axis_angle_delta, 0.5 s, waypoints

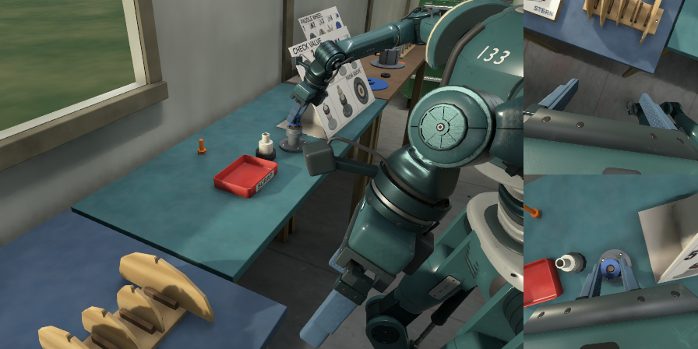R 415 -427 99, 40 -21 -89, -47 -88 0, 31. L 334 353 221, 41 2 -91, -24 -96 -13, 110. Base. Camera 363 655 538, 12 -85 -51, -99 -14 -1

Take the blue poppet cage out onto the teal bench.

right position: 0.0 4.0 1.5; rotation: -0.06 0.03 1.00 4.8; gripper: 2.1
left position: 0.0 0.0 0.0
base: 0.0 0.0 0.0
